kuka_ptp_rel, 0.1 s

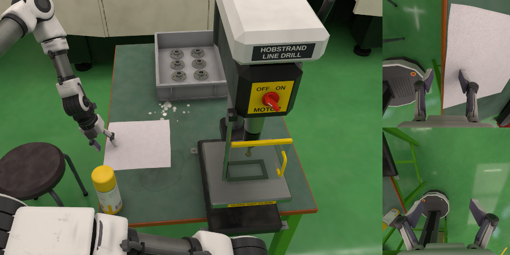R joints 128 0 65 0 -63 0, 679 -248 1047, 0 0 -100, 0 -100 0, 96. L joints 120 69 126 -157 -33 2, 356 450 744, 29 0 -96, 96 0 29, 57. Torso joints 663. Camera 592 -428 1732, 6 69 -72, 100 -9 0

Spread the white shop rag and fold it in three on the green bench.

L: PTP_REL {A1 0.56, A2 1.41, A3 0.25, A4 0.85, A5 -0.59, A6 -2.01}
L: GRIP(55.9)
